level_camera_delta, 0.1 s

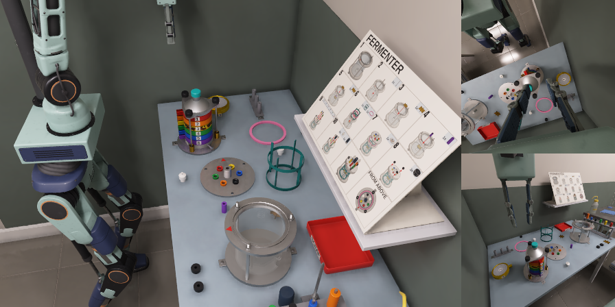R -206 639 1330, 0 100 0, -8 0 100, 42. Base. Camera 1065, 0 67 75, 100 0 0

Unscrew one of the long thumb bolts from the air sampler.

R500500500500500500500 B534529529
